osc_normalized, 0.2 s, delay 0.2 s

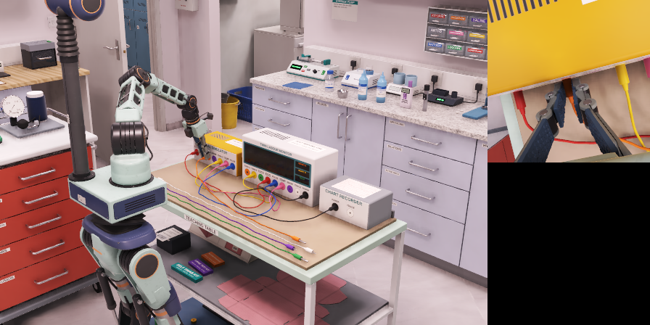R 643 358 73, 34 1 -94, 0 -100 -1, 13. Base. Camera -983 -1633 1036, 64 68 -36, 73 -69 0

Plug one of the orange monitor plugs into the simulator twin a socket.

[0.000, 0.000, 0.000, 0.003, 0.006, 0.003, 0.60, 0.000, 0.000, 0.000]
